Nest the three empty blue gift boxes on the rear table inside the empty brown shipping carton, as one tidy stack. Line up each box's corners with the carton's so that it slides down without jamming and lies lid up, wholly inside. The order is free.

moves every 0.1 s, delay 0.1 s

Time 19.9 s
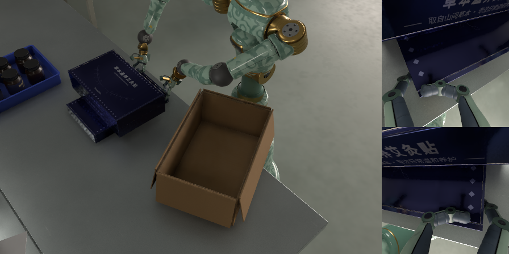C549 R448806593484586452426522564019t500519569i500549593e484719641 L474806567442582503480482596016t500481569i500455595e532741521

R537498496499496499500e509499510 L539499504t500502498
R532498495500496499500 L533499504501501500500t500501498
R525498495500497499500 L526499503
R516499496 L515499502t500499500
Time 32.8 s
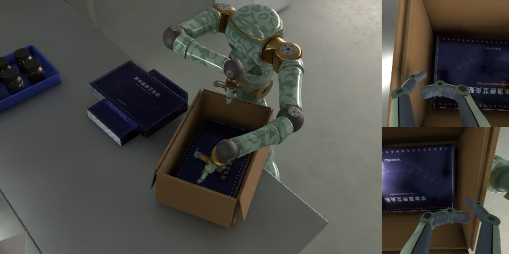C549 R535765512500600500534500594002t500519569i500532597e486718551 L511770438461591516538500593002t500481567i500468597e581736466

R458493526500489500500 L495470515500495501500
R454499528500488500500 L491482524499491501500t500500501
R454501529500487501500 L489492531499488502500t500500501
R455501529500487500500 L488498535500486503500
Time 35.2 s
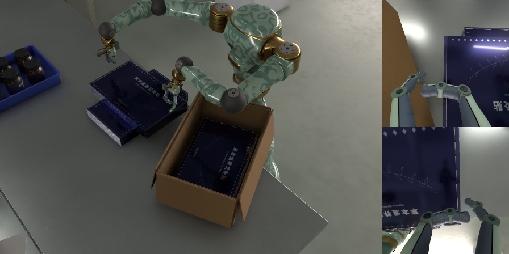C549 R420779580500600500433500574002t500519569i500532597e470732619 L478778519458582461432501574002t500481569i500468597e539740487

R497499503
hold
hold
R502517499 L501518500
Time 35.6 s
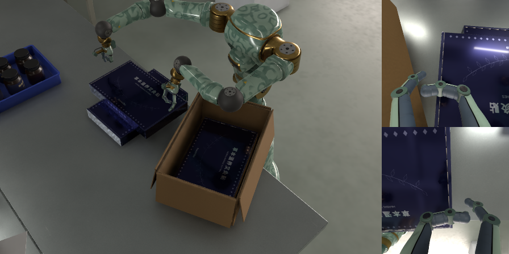C549 R417779581499600500430500572002t500519569i500532597e470732617 L477779520459582460430500572002t500481569i500468597e537741491

R502535499500500499500 L501536500
R503537499 L501537501501501501500
R504529498 L500530502
R508516494 L496517506500500500500
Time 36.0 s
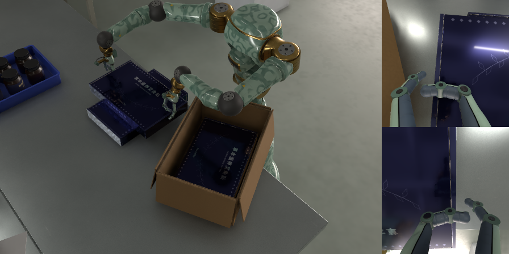C549 R417792581501600500430500572002t500519569i500532597e469736616 L477792521458582460431499572002t500481569i500468597e537748492

R512505490 L491505510
R514499488 L490501513t500501503
R513497488 L490499512t500503504
R509490491 L493492508t500505505
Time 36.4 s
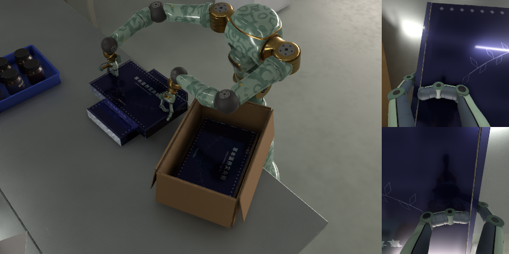C549 R422795577500600500430500572012t500519569i500542596e470738616 L473795525459582460430500572010t500480566i500459596e535750496

R505482495500500500500 L498483505t500506506
R504478497 L501478503t500505505
R504479498t500499501 L501478502t500502504
R503486498t500498499 L500485502t500498499
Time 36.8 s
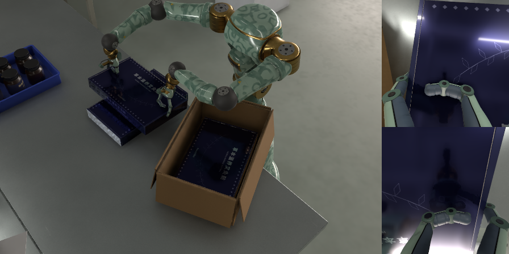C549 R423789576500600500431500572017t500519568i500547594e470736617 L472789526459582460430500572021t500485571i500453594e533747498

Rt500496498 Lt500496492
Rt500494500
Rt500494500
R503496499t500497496 L501495501
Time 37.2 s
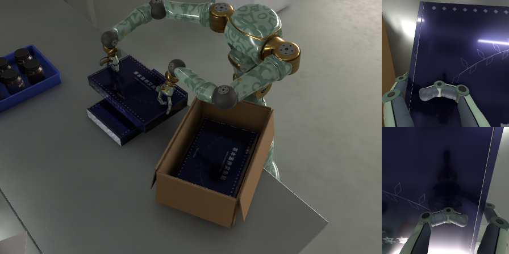C549 R423787576500600500431500572022t500514567i500547594e470735618 L472787526459582460430500572019t500482564i500452594e533746497

R503484499t500500493 L501484501
R503471498t500504496 L501471501
R503458498t500505503 L501458502
R503449498t500505507 L501448501
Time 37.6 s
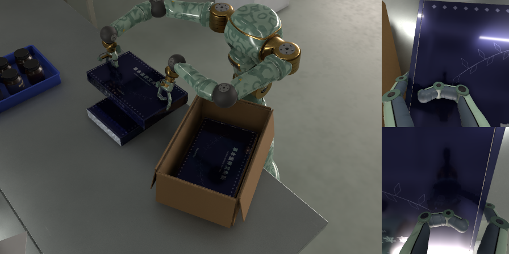C549 R423776576500600500431500572020t500516562i500547594e470731618 L472776526459582460430500572018t500481563i500453594e532740496

R505445497500501500500t500503507 L502445499500501500500
R510448494500502500500e500480495 L505448494500503500500e499483499
R525462488500506500500 L512461480500508500500e515482479
R540477481500511500500 L518477466500512500500
